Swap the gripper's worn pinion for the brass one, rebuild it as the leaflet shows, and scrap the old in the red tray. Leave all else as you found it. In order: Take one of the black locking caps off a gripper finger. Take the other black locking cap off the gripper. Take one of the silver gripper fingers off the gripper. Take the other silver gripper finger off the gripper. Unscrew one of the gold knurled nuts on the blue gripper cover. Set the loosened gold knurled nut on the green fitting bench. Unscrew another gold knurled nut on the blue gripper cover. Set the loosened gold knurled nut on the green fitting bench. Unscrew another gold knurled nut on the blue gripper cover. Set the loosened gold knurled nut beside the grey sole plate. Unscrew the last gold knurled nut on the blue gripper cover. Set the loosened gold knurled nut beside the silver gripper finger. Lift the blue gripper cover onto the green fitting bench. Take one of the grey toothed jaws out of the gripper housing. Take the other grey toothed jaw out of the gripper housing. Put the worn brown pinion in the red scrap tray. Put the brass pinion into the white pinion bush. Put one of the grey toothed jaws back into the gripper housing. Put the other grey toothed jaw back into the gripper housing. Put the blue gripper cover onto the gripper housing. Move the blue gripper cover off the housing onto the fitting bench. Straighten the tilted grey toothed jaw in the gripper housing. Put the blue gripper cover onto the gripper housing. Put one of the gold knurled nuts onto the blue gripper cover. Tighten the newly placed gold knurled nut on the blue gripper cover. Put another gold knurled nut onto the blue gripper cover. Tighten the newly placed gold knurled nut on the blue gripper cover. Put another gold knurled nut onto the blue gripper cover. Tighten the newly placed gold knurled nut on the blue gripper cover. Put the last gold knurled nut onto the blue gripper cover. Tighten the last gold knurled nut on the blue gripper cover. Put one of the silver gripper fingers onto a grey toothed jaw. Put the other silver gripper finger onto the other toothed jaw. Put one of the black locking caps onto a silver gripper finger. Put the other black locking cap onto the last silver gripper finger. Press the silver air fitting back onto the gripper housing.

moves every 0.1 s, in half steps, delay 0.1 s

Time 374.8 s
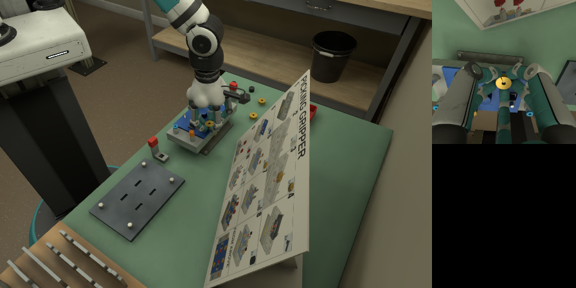C547 R494633401500600500402500478023t500480646i518494646m512515647r489516647l480493646e422499414

R499494501500406500500t500498500m501502500r498502499l498499500
R499496501500400500500i502499501m502502501
R497496500500398500500t500499501m502502501r499501501l500500501
R497496500500398500500l500500501
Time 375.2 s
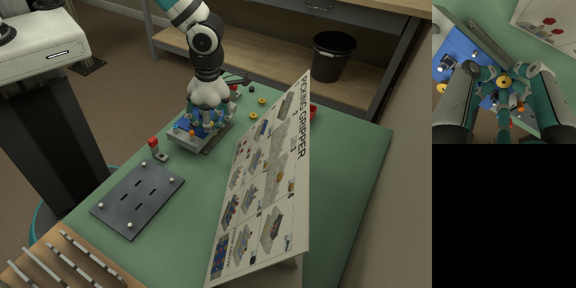C547 R494632402500600500434500425028t500478646i521493645m513517646r487518646l478493646e422498414

R497498500500400500500i501500501
R497498500500400500500
R497498500500400500500
R497498500501398499500
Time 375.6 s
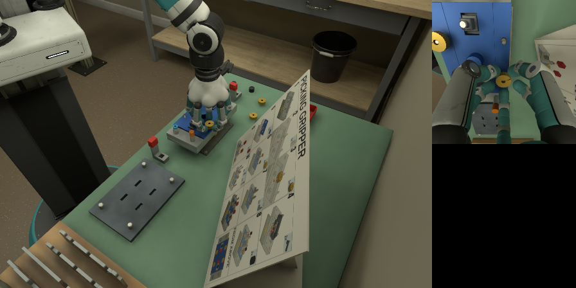C547 R494632401500600500516500401030t500477646i522493647m514518647r486519647l478493647e422499414

R496498502501398499500
R497496500500400500500
R497496500500400500500
R497498500500398500500
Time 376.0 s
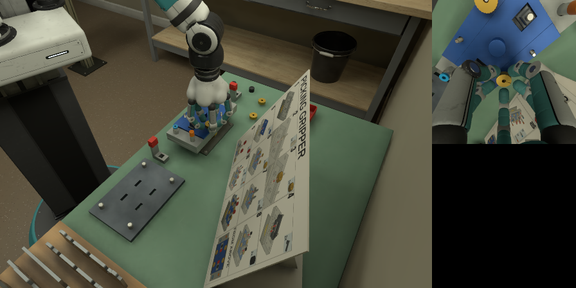C547 R494632401500600500581500441030t500477646i522493647m514518647r486519647l478493647e421498414

R497498500500398500500
R499498501500400500500
R499498501500400500500
R497498500500398500500
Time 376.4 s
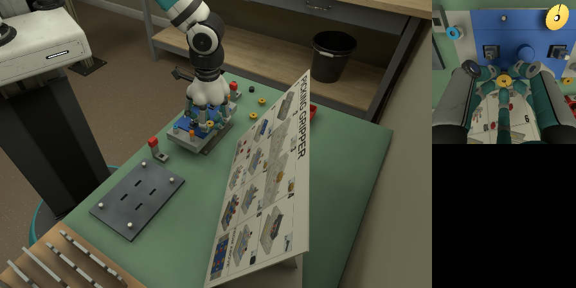C547 R494632402500600500599500515030t500477646i522493647m514518647r486519647l478493647e422498414

R496498502500398500500
R496498502499400499500
R497498500500400497500
R497500500500400500500
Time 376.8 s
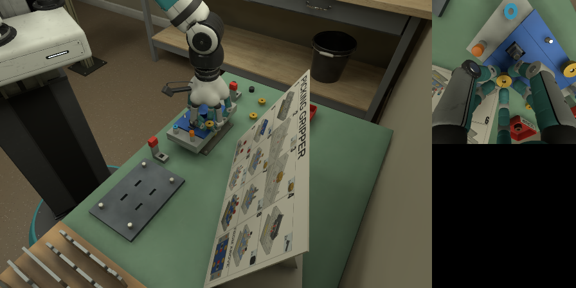C547 R494632402500600500560500580030t500477646i522493647m514518647r486519647l478493647e422498414

R497502500500400500500
R497502500500400500500t500501500i498500500m498498500r501498500l502501500
R497500500500412500500t500505500i495501500m496496500r503496500l505502500
R497500500500430500500m496495500r503496500
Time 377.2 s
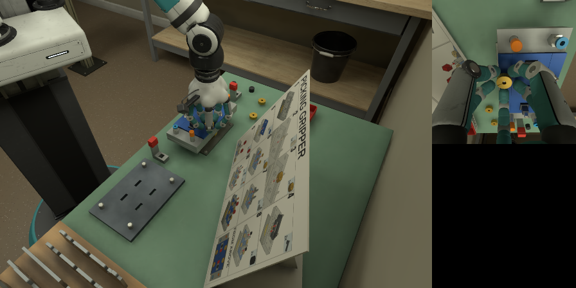C547 R494633401500600500496500600030t500477646i522493647m514518647r486518647l478493647e422499414

R497500500500460500500t500505500i495502500m496495500r504495500l505502500
Rt500505500i495502500m499499499r504495500l503501500
R497498500501498499500t500501500i498501499m498496498r502498499l502501499
Rt500507496i490503494m493489493r507491493l510503494
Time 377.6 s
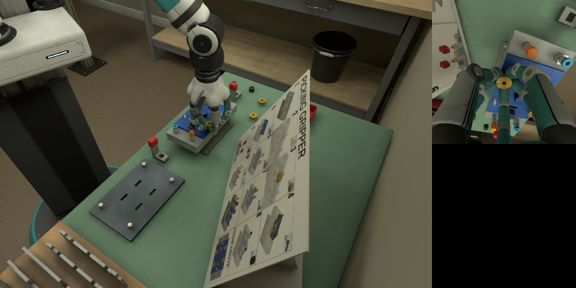C547 R494633401500600500463500593021t500482647i518494648m511516648r489515648l482494648e422499414

Rt500512492i482505488m488482488r512484487l518506488
R499498501499506499500t500516490i478507485m485479484r515481484l522507485
R499498501499530499500i479507486m486480485
R497496500500558500500r514482486l521506487
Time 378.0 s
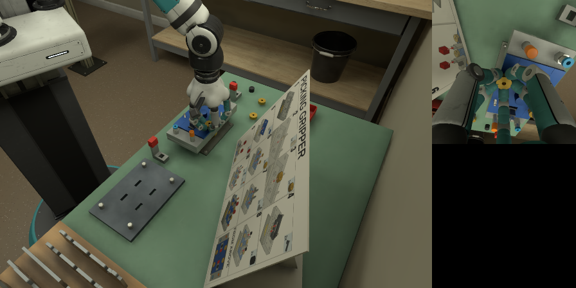C547 R494633402500600500468500595018t500483646i516494646m511514647r490514646l483495646e422499414

R497496500500580500500m484482485
R497496500500596500500
R497496500500600500500
R497496500500600500500
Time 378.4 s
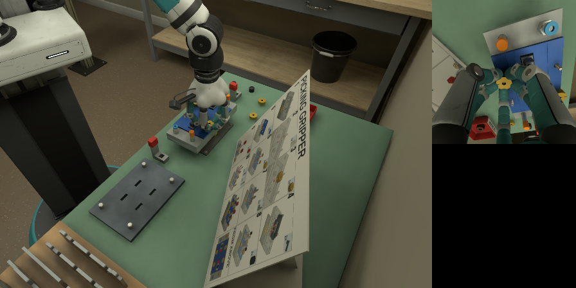C547 R494633402500600500531500595018t500483646i516494646m511514647r490514646l483495646e422499414

R497496500500602500500
R497496500500602500500
R497496500500602500500
R497496500500600500500l521504487
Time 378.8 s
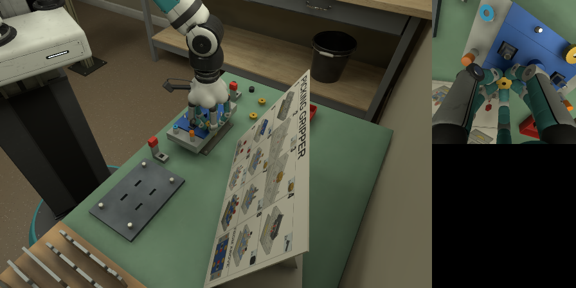C547 R494633402500600500589500545018t500483646i516494646m510514647r490514646l483495646e422499414

R497496500500600500500
R497496500500602500500
R497496500500602500500
R497496500500602500500i480509487m485482486
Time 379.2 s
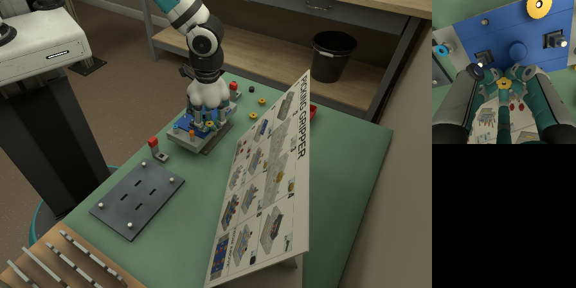C547 R494633402500600500595500470018t500483646i516494646m510514647r490514646l483495646e422499414

R497498500500600500500
R497498500500600500500
R497496500500602500500
R497496500500602500500
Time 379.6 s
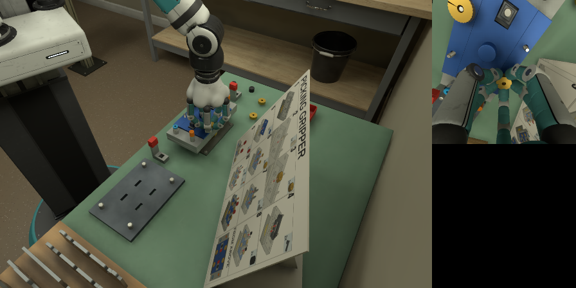C547 R494633402500600500546500411018t500483646i516495646m510514647r489514646l483495646e422499414

R497498500500600500500
R497498500500600500500
R497496500500602500500
R497496500500602500500
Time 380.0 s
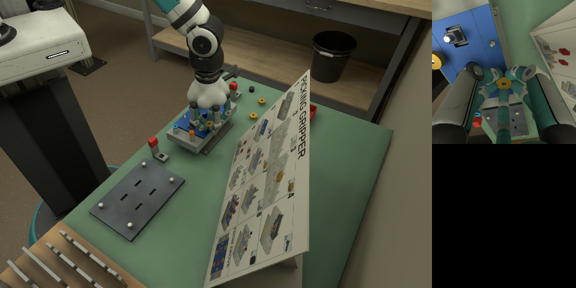C547 R494633402500600500471500404018t500483646i516495646m510514647r489514646l483495646e422499414

R497498500500600500500
R497498500500600500500
R497496500500600500500t500512493i484506490m488486490r510486490l516503491
R497498500500588500500t500504498i494502497m496495497r504495497l506501497
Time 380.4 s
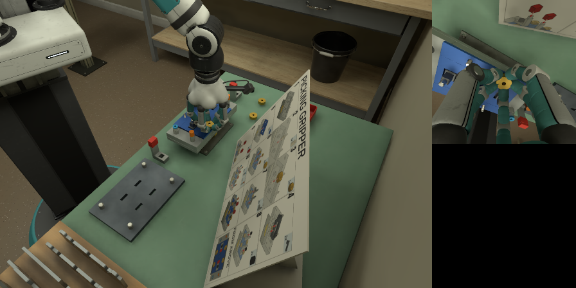C547 R494634402500600501412500452018t500483646i516495646m510514647r489514646l483495646e422499414

R497498500500570500500t500499500i501500500m501500500r500501500l499500500
R497496500500542500500m501500500
R497496500500510500500t500499500i501500500m500501500r500501500
R497494500499472499500m500501499l500499499
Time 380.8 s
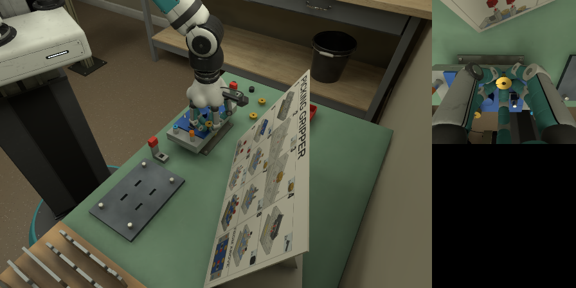C547 R494633401500600501400500494022t500481646i518494647m512515647r488516647l481494647e422499414

R497492500499440499500t500497499i503500499m501503499r498502499l498499499
R499492501500418500500t500496499r498502499l497499499
R499494501500404500500i503499500r498502499
R497496500500400500500t500499500m502502500r499502500
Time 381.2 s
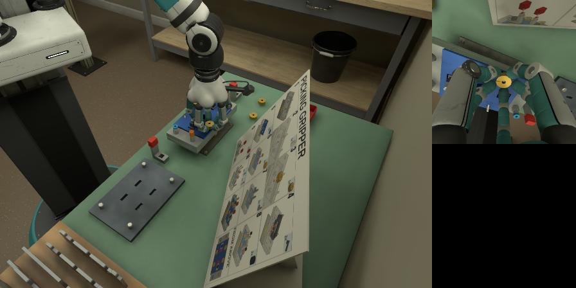C547 R494632401500600500415500447027t500478646i520494646m512518646r487517646l479493646e422499414

R497496500500400500500t500500501i502499501l499500501
R497498500500398500500t500500501
R497498500500398500500l500500501
R496498502500400500500
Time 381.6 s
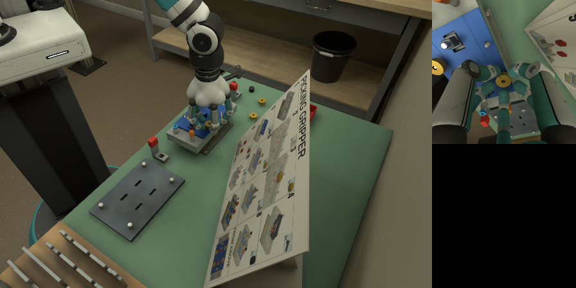C547 R494632401500600500478500403030t500477646i522493646m514519646r486519646l478493646e422498414

R496498502500400500500
R497498500501398499500
R497498500501398499500l499500500
R497498500500400500500
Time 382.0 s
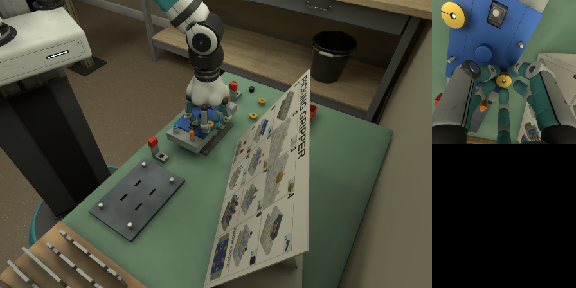C547 R494632402500600500553500415031t500477647i522493647m514519646r486519646l478493647e422498414

R499498501500400500500
R499498501500398500500
R497496500500398500500
R497496500500400500500
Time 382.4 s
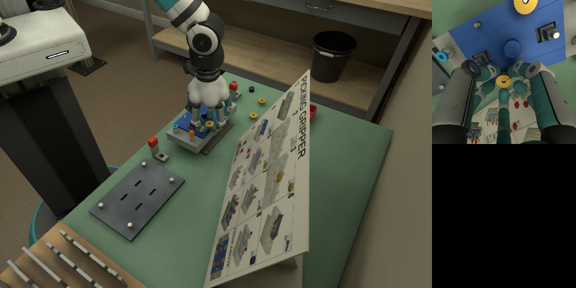C547 R494632402500600500597500477031t500477647i522493647m514519646r486519646l478493647e422499414

R497498500500400500500
R497498500500400500500
R497498500500398500500
R497498500500398497500
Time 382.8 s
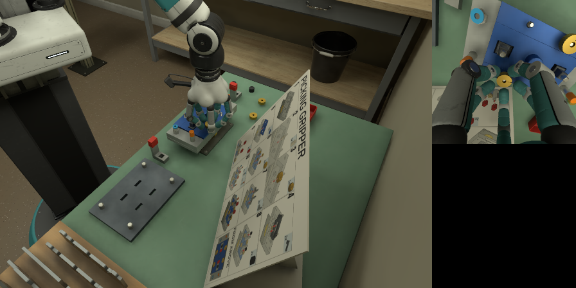C547 R494632401499600500590501543031t500477647i522493647m514519646r486519646l478493647e422499414

R497500500501400499500
R497500500500400500500
R497502500499398499500
R496502502499400499500t500502500i499500500m499499500r501500500l502500500
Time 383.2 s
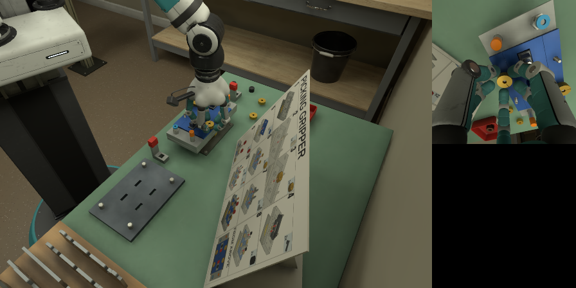C547 R494633401500600500534500594031t500477647i522493646m514519646r486519646l478493647e422499414

R497500503500414500500t500505500i495501500m497497500r502497500l505501500
R499500501500430500500
R497500500500460500500t500505500i495502500m497496500r502497500l505502500
R497498500500486500500t500505500i499500500m498496500r503497500l505502500
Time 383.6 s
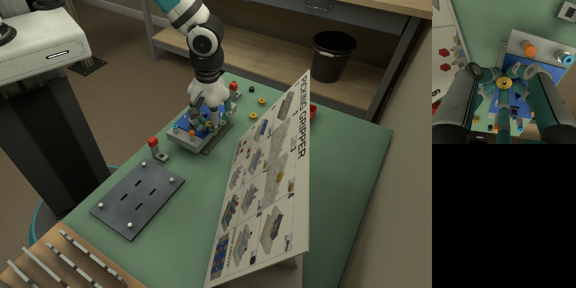C547 R494633402500600500465500594024t500481647i519494647m512517646r488517646l481494647e422499414

Rt500500499m498496500r503497500l503501500
Rt500503498i494502497m498496498r503497498l505502497
R497498500500506500500t500509494i485505492m492489492r507490493l513504492
R497500500500532500500t500516492i478507487m488483487r511484488l520507487
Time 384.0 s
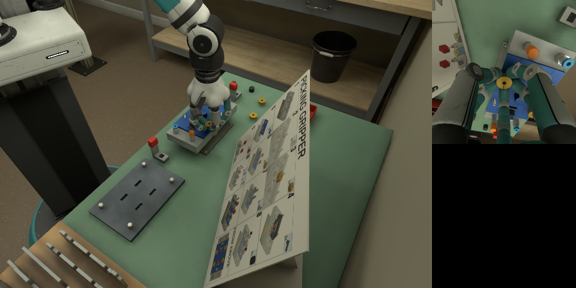C547 R494633402500600500463500593022t500481647i519494647m511515647r489515647l483494647e422499414

R497498500500560500500t500516491i477507485m487482486r512483487l521507486
R497496500499580499500i478507486m487483487
R497496500499594499500
R497496500500600500500
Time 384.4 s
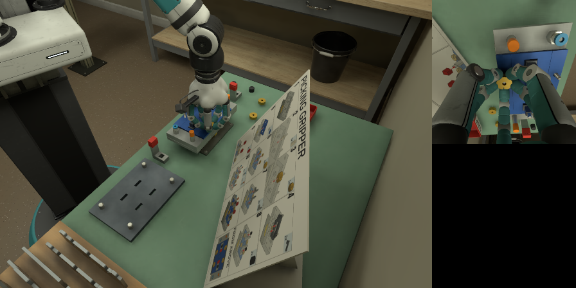C547 R494634401500600499512501599019t500483646i517495646m511514646r490515646l484495646e422499414

R497496500500602500500i478506486
R497496500500602500500
R499496501501602499500
R499498501500600500500
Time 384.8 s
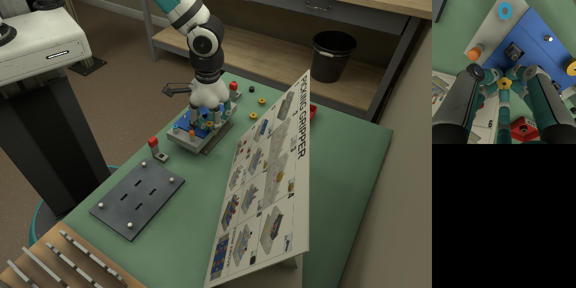C547 R494634401499600500579501562019t500483646i517495646m510514646r490515645l484495646e422499414

R497496500500600500500
R497496500499602499500
R497498500499602499500
R499496501500600500500
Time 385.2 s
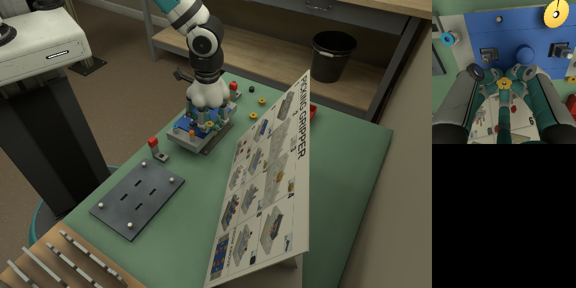C547 R494634402500600500599500489019t500483646i517495646m510514646r490515645l484494646e422499414

R500496500500600500500
R499498499500602500500
R497496500500602500500i478505486r510483488
R497496500499602499500
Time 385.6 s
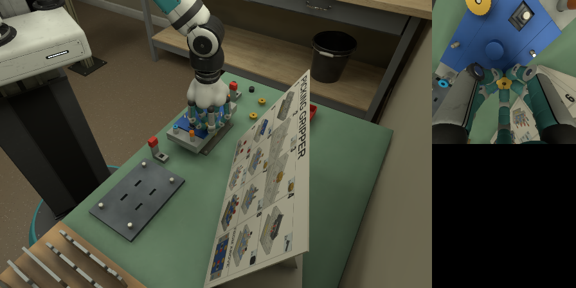C547 R494634402499600500563501422019t500483646i517495646m510514646r490515645l484494646e422499414

R499498499499602499500
R497496500500600500500
R497496500500600500500
R499498499500602500500
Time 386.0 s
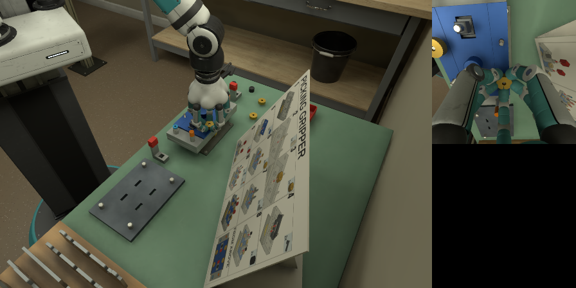C547 R494634402499600500499500400019t500483646i517495646m510514646r489514645l484494646e422499414

R497496500499602499500
R497496500499600499500
R497498500500600500500
R497498500500600500500t500512494i483504491m490487491r509487492l516505491
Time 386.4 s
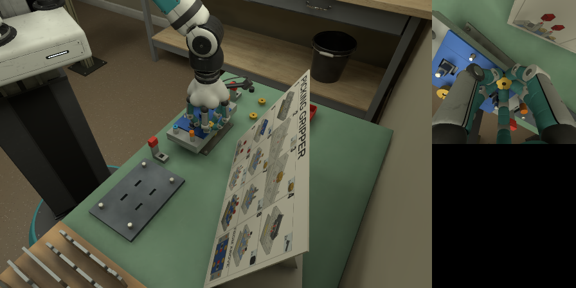C547 R494634402500600500429500429019t500483646i517495646m510514646r489514645l484494646e422499414

R497496500500588500500t500504498i494501497m497495497r503495497l506502497
R497496500500570500500t500499500i501500500m501500500r499500500l499500500
R497496500500540500500
R497496500500508500500t500499500m500501500r500500499
